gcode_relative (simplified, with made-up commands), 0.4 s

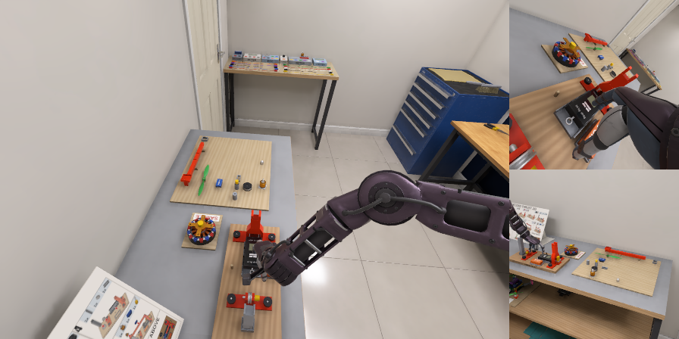R 356 -578 941, 0 0 -100, -21 -98 0, 74, tips 12 -3 105, 20 83 106, 5 84 105, -8 34 51, -18 33 47. Base. Camera 543 -295 1614, -35 -66 -66, -90 43 4

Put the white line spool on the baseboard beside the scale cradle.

G91 G1 X32.8 Y12.4 Z25.1 A0.1 B0.2 C16.0 S77.9
M100 (thumb) 0.1 -1.8 -0.5
M100 (ring) 0.1 -0.2 1.2
M100 (little) 0.0 -0.7 0.8
